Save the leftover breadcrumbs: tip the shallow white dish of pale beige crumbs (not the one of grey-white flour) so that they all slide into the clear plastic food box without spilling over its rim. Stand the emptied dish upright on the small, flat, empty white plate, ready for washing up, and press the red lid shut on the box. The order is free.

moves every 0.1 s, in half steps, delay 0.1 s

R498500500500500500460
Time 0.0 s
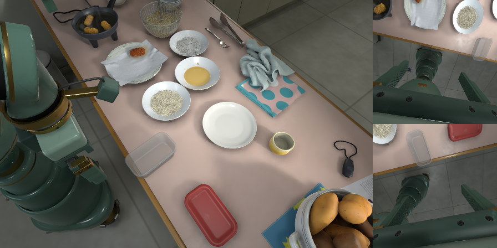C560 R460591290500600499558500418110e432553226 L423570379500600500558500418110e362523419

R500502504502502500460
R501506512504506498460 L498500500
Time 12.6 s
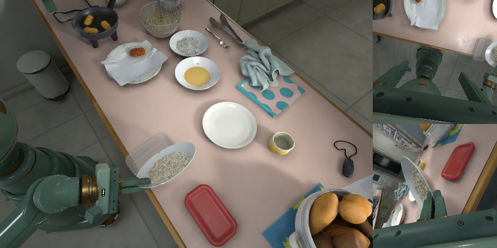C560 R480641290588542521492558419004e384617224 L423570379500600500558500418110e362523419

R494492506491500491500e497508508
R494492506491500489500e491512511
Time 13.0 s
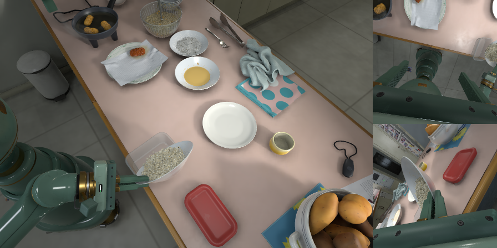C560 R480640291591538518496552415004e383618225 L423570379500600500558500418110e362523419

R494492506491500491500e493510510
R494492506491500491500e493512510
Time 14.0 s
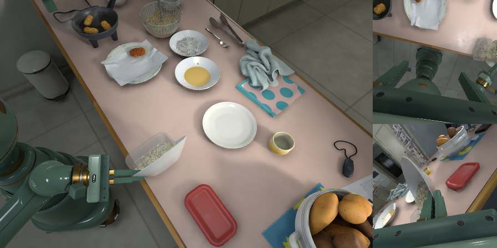C560 R477638294596526513503536407004e380623230 L423570380500600500558500418110e362523419

R493492508491500491500
R493492508489500489500
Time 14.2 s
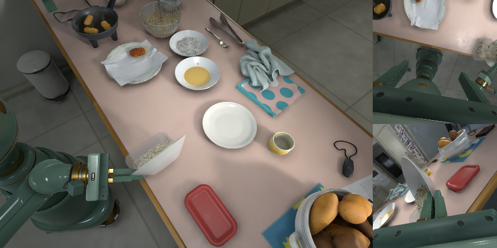C560 R476637295596524512503533406004e380624231 L423570379500600500558500418110e362523419

R493492508487500489500
R491494511487500487500
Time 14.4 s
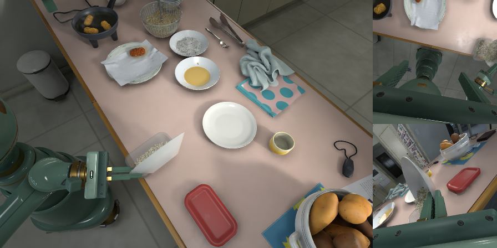C560 R476637296597521511505529404004e379624232 L423570380500600500558500418110e362523419

R489492511487500487500
R489492513487500487500e500506506
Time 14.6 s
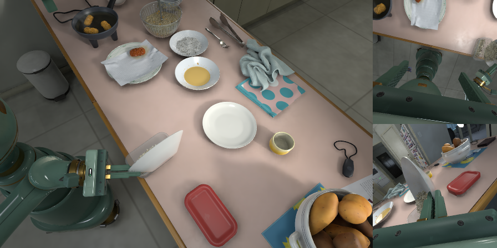C560 R475636297598517510506524403004e378625233 L423570379500600500558500418110e362523419

R489492511487500487500
R491492511487500487500
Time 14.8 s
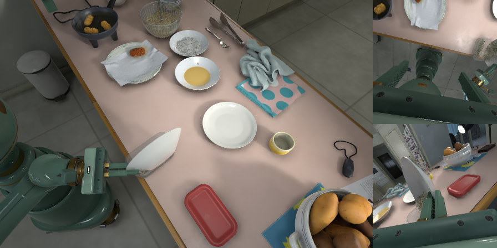C560 R474636298599514509506518402004e378626233 L423570380500600500558500418110e362523419

R489492513487500487500
R487492515485500485500
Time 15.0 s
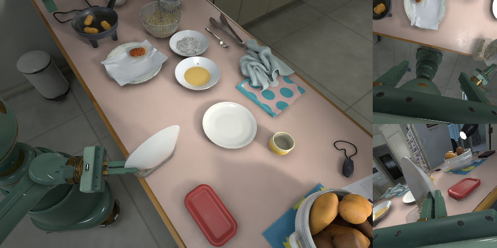C560 R473635299599510509507513401004e378627234 L423570380500600500558500418110e362523419

R485492517483500483500
R485492517481500483500
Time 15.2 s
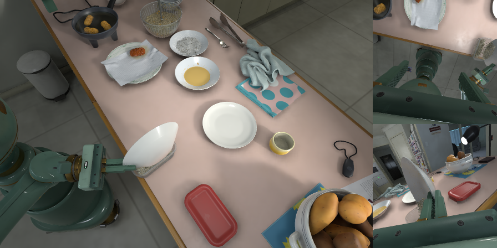C560 R471635300600505508508507401004e378627235 L423570379500600500558500418110e362523419

R483494519481500483500
R483494519481500481500
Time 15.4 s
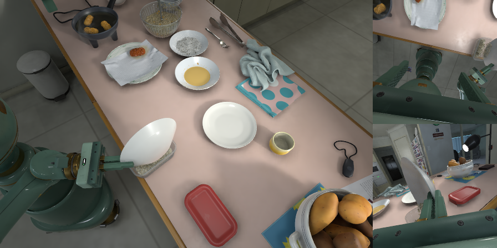C560 R470634302600500508508500400004e377628237 L423570380500600500558500418110e362523419

R483494519481500481500e508504507
R483496519479500481500
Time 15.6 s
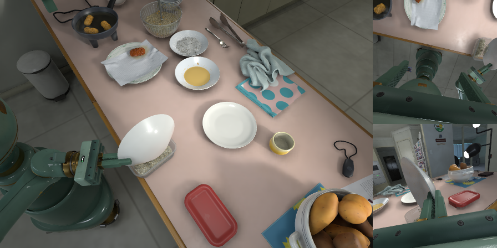C560 R468633304600494508507492401004e377629238 L423570379500600500558500418110e362523419

R481498521479500481500
R481498521479500481500
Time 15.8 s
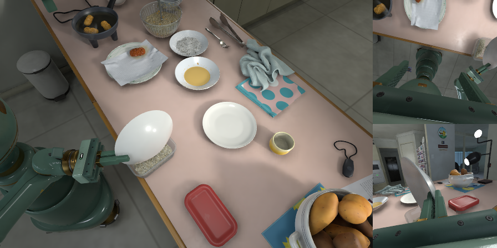C560 R466633306599488509507484402004e378629238 L423570380500600500558500418110e362523419

R483498519481500481500
R487498515485500485500
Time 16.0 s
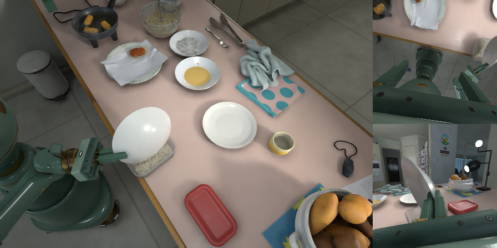C560 R464633309598483510506476403004e378630240 L423570379500600500558500418110e362523419

R491500511491500491500
R496498504
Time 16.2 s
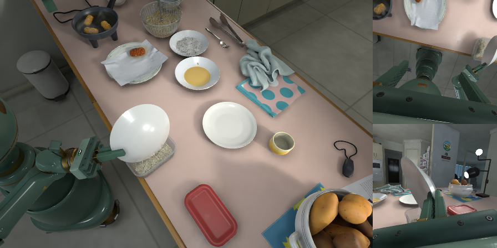C560 R463633310597478511504470405004e379631240 L423570380500600500558500418110e362523419

hold
hold
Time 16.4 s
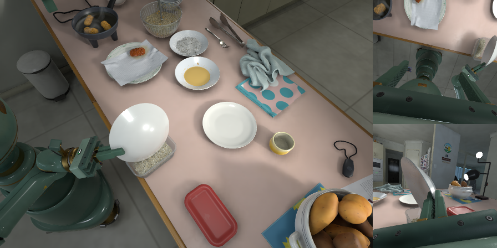C560 R462634311597477511504468405004e379631241 L423570380500600500558500418110e362523419

hold
hold
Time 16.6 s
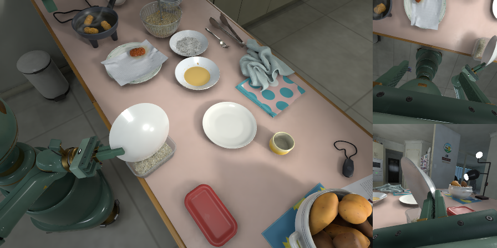C560 R462633311597477511504468405004e379631241 L423570380500600500558500418110e362523419

hold
hold
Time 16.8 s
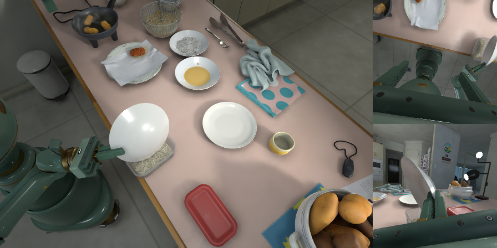C560 R463633311597477511504468405004e379631241 L423570380500600500558500418110e362523419

hold
hold
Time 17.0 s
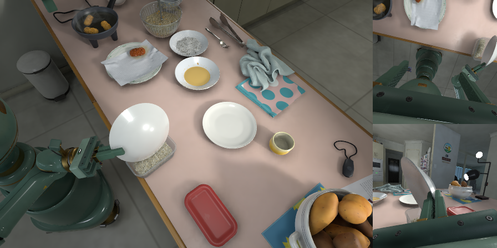C560 R463633311597477511504468405004e379631241 L423570380500600500558500418110e362523419

hold
R506494502506500500500
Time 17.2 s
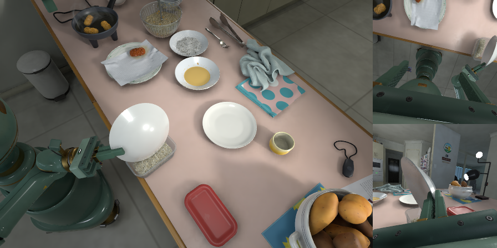C560 R463633311597477511504468405004e379631241 L423570380500600500558500418110e362523419

R514490505512502501500
R527486512520504507500
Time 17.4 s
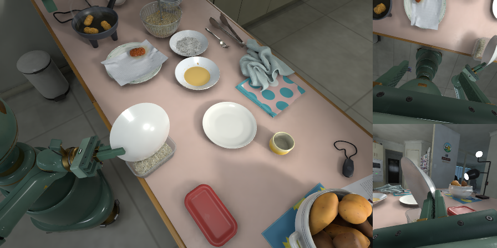C560 R463633311597477511504470405004e379631241 L423570379500600500558500418110e362523419

R535482516529506510500
R541474519535506512500
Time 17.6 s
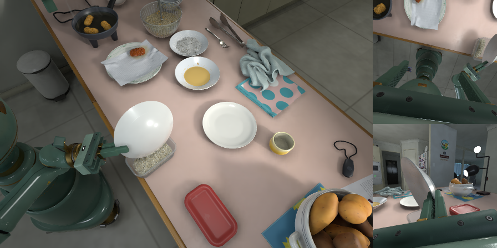C560 R467632313598480507503478403004e380633244 L423570379500600500558500418110e362523419

R543468519537506514500e517524555
R543462521537506514500e522522559
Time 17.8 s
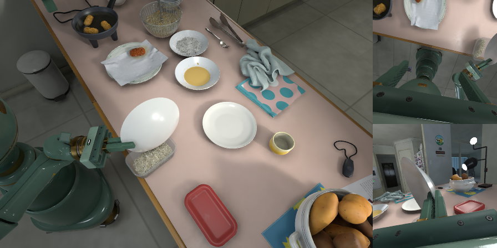C560 R471629315599485502501491400004e380635249 L423570380500600500558500418110e362523419

R543460521537508512500e520520565
R543474521537508512500
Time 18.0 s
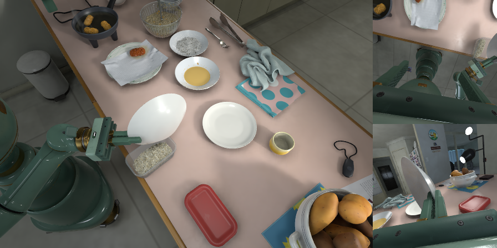C560 R476625317600491498498504400004e382638256 L423570379500600500558500418110e362523419

R544494523537506512500
R542514525537506514500
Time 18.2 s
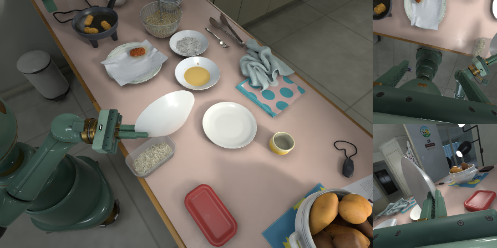C560 R481624319600496494494517402004e384640263 L423570380500600500558500418110e362523419

R544524525537506514500
R542532525535506514500
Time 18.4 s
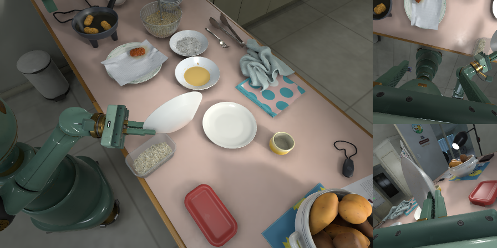C560 R486626322600503491491529405004e386641271 L423570380500600500558500418110e362523419

R544534525535506512500
R542532525537506512500e523498555
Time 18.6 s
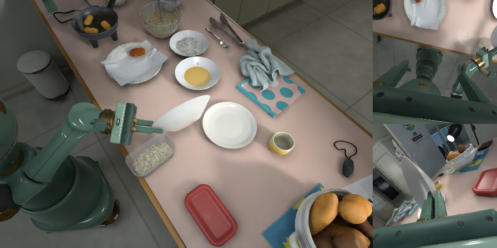C560 R490629324599509489487540409004e387642278 L423570380500600500558500418110e362523419

R542530525537506514500e525494553
R542526525537506514500e527492554
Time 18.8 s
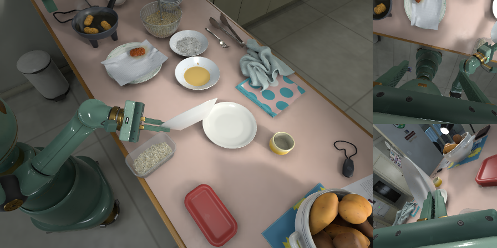C560 R495633327598516489482551416004e390641284 L423570380500600500558500418110e362523419

R542522527537506514500e527488552
R542520527535506514500e529486550
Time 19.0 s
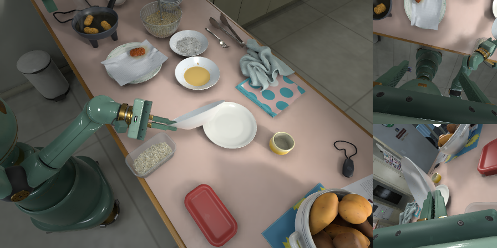C560 R500635330597523489477560424004e392640289 L423570380500600500558500418110e362523419

R540518526535508512500e531484546
R540520528535508512500
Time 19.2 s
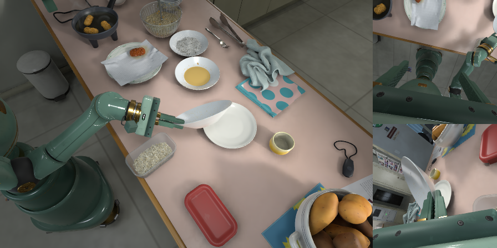C560 R504638333595530489471568432004e395639295 L423570380500600500558500418110e362523419

R542518527535506512500
R542516529537506514500
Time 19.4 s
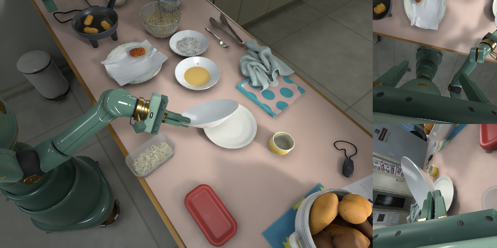C560 R509640336593536491466574442004e399637300 L423570380500600500558500418110e362523419

R544516527537506514500
R544514527537506514500
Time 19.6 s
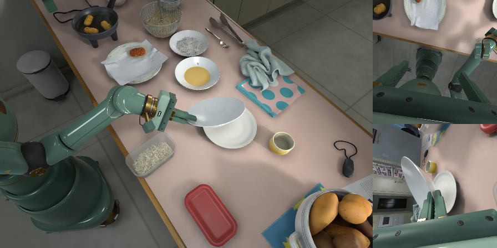C560 R513642339591542494460579453004e402635304 L423570380500600500558500418110e362523419

R544512527537508512500
R544510527537508512500
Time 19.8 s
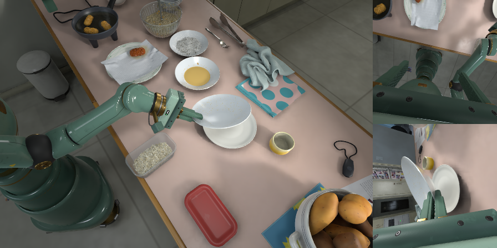C560 R518644342588548497455582465004e406632308 L423570380500600500558500418110e362523419

R542510527535506512500
R542512525535506512500
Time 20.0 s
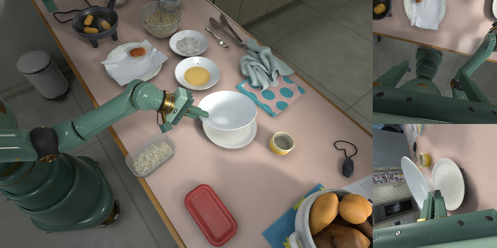C560 R523645345585552501449583477004e411628312 L423570380500600500558500418110e362523419

R539520522531506512500
R529536516523506509500
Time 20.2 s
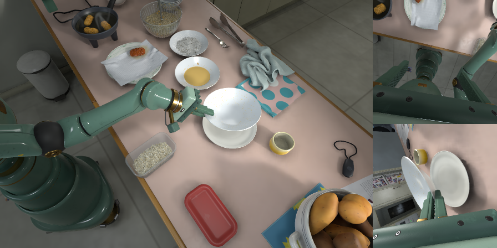C560 R527647348583556506445583488004e415624314 L423570380500600500558500418110e362523419

R517554509514504503500e527488488
R506564502e517498483
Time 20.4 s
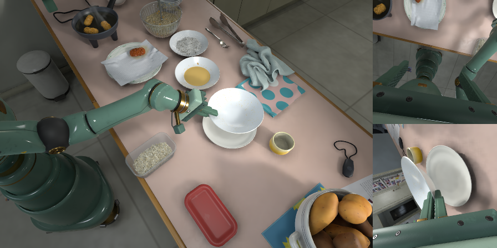C560 R530651349581558508442581495004e420621315 L423570380500600500558500418110e362523419

R500562498e513500485
R498546498e507500492
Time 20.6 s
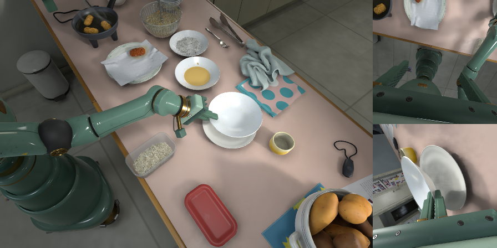C560 R531658350581558509442581497004e422620313 L423570380500600500558500418110e362523419

R498528498502500500500e506500496
R498510498e502502498
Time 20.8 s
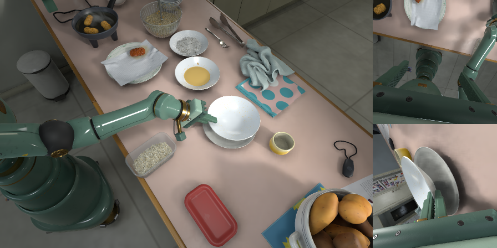C560 R531663350581558509442581497004e423620312 L423570380500600500558500418110e362523419

R498502498500500498500
hold
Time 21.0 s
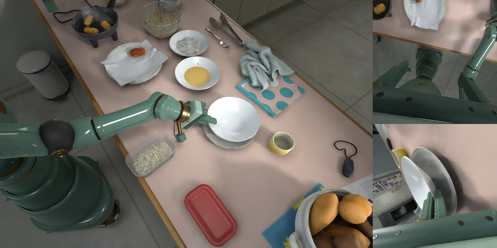C560 R531664350580559509441581497004e423620312 L423570380500600500558500418110e362523419

hold
hold
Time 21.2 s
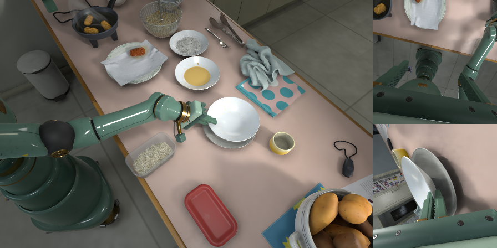C560 R531664350581558509442581497004e423620312 L423570380500600500558500418110e362523419

R498500498500504496500
R498504496498508496500
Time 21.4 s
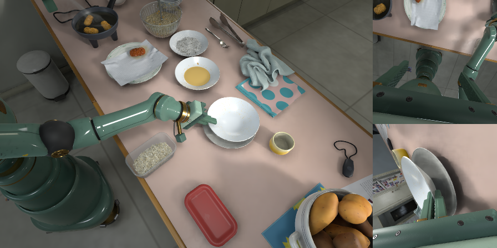C560 R531664350581558509442581497004e423620312 L423570380500600500558500418110e362523419

R498506498
R500506500500502498500
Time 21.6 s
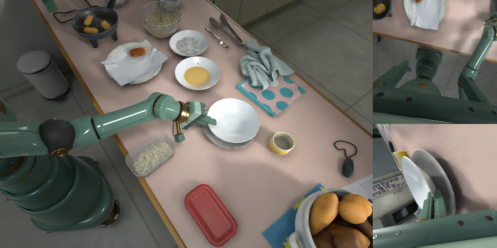C560 R531665349581558506442582498004e423620313 L423570380500600500558500418110e362523419

R500506500
R498504498
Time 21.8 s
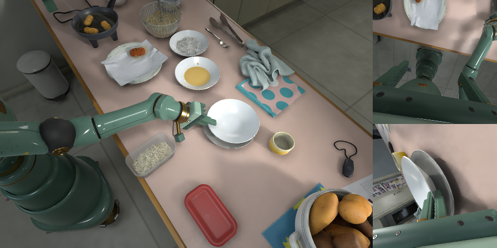C560 R531666349581558505442582498004e423619313 L423570380500600500558500418110e362523419

R498504498
R498504498
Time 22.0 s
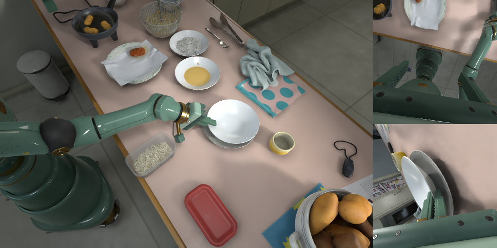C560 R531667349581558506442582499004e424619313 L423570380500600500558500418110e362523419

R500504500
R498504500
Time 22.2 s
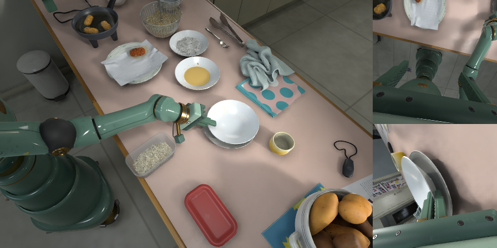C560 R531667349582557506443582499004e424619313 L423570380500600500558500418110e362523419

R498498500
hold
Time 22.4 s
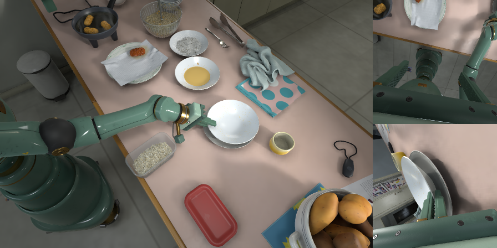C560 R531667349582557506443582499004e424619313 L422570380500600500558500418110e362523419

hold
hold
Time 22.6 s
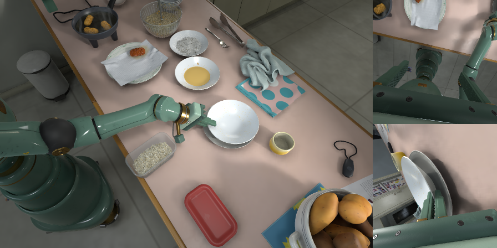C560 R531667349582557506443582499004e424619313 L423570380500600500558500418110e362523419

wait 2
R500498498500500500512
hold
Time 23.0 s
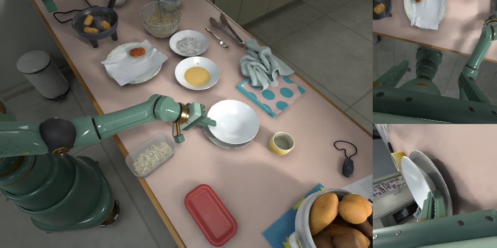C560 R531667349582557506443582499004e424619313 L423570380500600500558500418110e362523419

hold
hold
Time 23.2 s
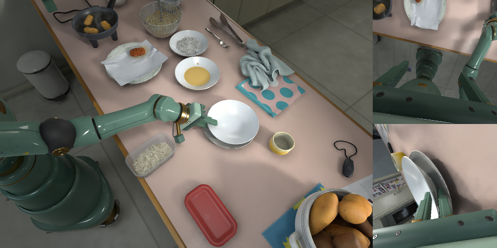C560 R531667349582557506443582499016e424619313 L423570380500600500558500418110e362523419

R498498500
R492494500
R482488499
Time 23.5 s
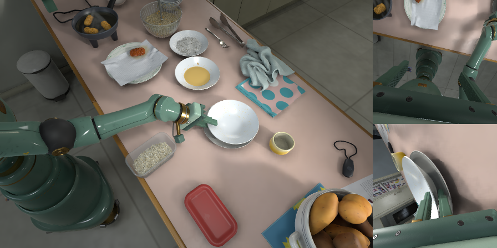C560 R531667349582557506443582499016e424619313 L423570380500600500558500418110e362523419

R470478498
R464466496
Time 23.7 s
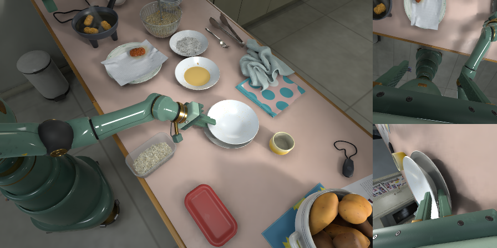C560 R529665349582557506443582499016e421621313 L423570380500600500558500418110e362523419

R464452496
R468440498
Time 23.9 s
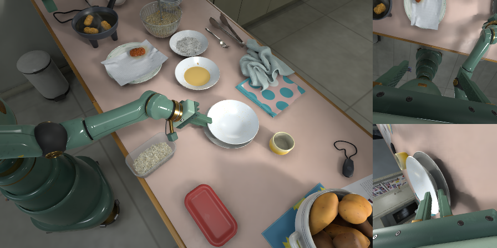C560 R525661349582557506443582499016e416624313 L423570380500600500558500418110e362523419

R478430495498500500500
R487428489496500502540
